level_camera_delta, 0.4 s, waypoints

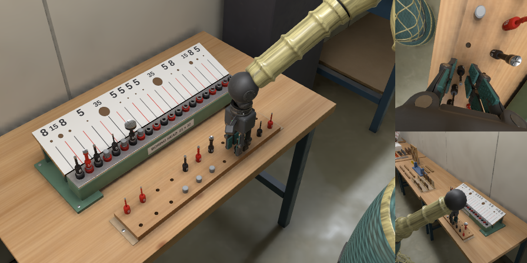R 128 985 937, -1 100 0, -70 0 72, 30. Base. Camera 1043, 0 70 71, 100 0 0

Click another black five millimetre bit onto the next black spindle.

R500514499500500500500 B500500500
